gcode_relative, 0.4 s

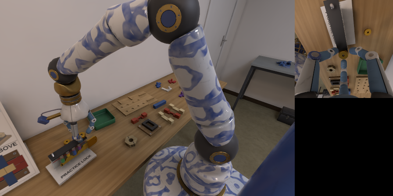R 423 260 109, -1 0 -100, 88 -47 0, 34, tips 0 -25 147, 22 12 147, -22 13 146. Base. Camera -22 335 529, 63 -56 -54, -64 -77 5

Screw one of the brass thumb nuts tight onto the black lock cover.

G91 G1 X-0.9 Y0.0 Z-1.3 A0.0 B0.0 C-0.9 S21.3
M100 (thumb) 0.0 7.4 0.0
M100 (index) -7.1 -3.0 0.5
M100 (middle) 6.0 -2.7 0.1
